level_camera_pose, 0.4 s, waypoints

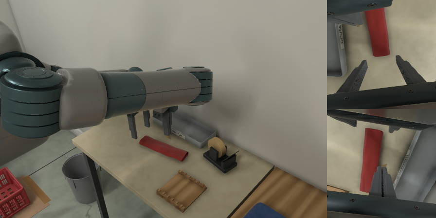R -35 848 1018, -3 100 -3, 55 4 83, 2. L -150 855 1049, 0 100 0, -56 0 -83, 80. Base. Camera 916, -4 58 81, 100 6 0
R491712505497600497555504583002 L462714512500600500444500417080 B500500500

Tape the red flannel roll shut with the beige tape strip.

R488715500492599489555513582000
